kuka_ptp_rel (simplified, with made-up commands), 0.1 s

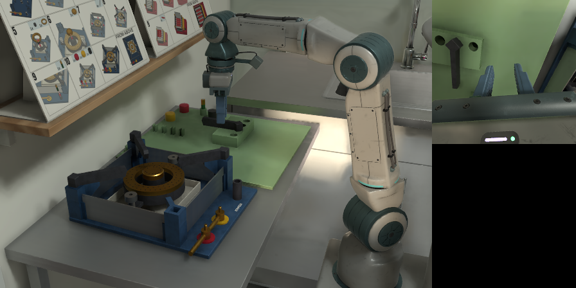R joints -40 6 -57 89 6 88 -30, 461 -81 119, 0 2 -100, -23 97 2, 33. Torso joints 142. Base. Camera 57 1060 623, 31 -84 -43, -94 -34 -1

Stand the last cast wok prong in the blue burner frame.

PTP_REL {A1 3.57, A2 2.45, A3 -0.84, A4 -0.92, A5 2.15, A6 -0.35, A7 -1.37}
